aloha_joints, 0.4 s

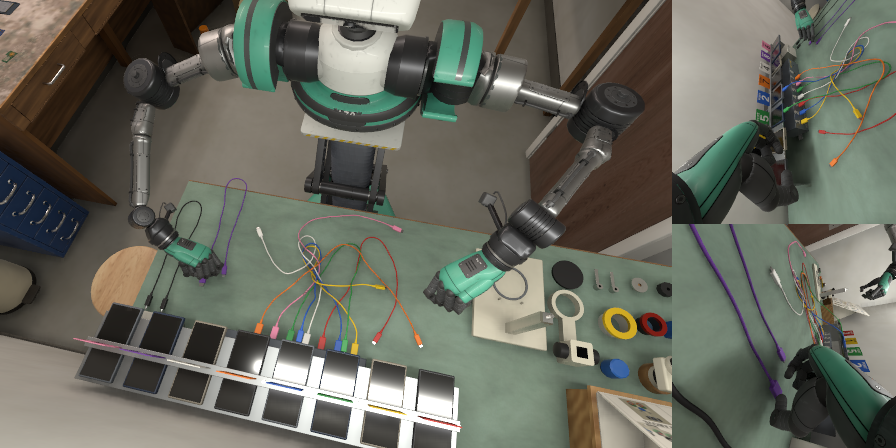R joints 37 71 -51 89 126 -48 -127, 497 -315 12, 56 13 -82, -20 98 2, 14, tips 17 26 106, 18 67 107, 6 44 74, -10 40 66, -21 39 59. L joints 93 84 -81 118 97 -54 -40, 483 281 230, 33 15 -93, -42 91 0, 14, tips 17 -26 106, 17 -68 108, 6 -44 75, -10 -40 66, -21 -39 60. Torso joints 264. Base. Camera 672 90 909, -41 -9 -91, -20 98 0
[1.622, 1.471, -1.413, 2.058, 1.694, -0.935, -0.694, 0.15, 0.017, -0.026, 0.106, 0.017, -0.068, 0.108, 0.006, -0.044, 0.075, -0.010, -0.040, 0.066, -0.021, -0.039, 0.060, 0.638, 1.240, -0.894, 1.554, 2.195, -0.836, -2.222, 0.15, 0.017, 0.026, 0.106, 0.018, 0.067, 0.107, 0.006, 0.044, 0.074, -0.010, 0.040, 0.066, -0.021, 0.039, 0.059, 0.264, 0.000, 0.000, 0.000]

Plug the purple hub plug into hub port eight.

[1.622, 1.470, -1.413, 2.058, 1.694, -0.935, -0.694, 0.16, 0.017, -0.026, 0.106, 0.018, -0.068, 0.107, 0.006, -0.044, 0.074, -0.010, -0.040, 0.066, -0.022, -0.039, 0.059, 0.618, 1.211, -0.894, 1.519, 2.195, -0.830, -2.256, 0.15, 0.017, 0.026, 0.106, 0.017, 0.067, 0.108, 0.006, 0.044, 0.074, -0.010, 0.040, 0.066, -0.022, 0.039, 0.059, 0.264, 0.000, 0.000, 0.000]
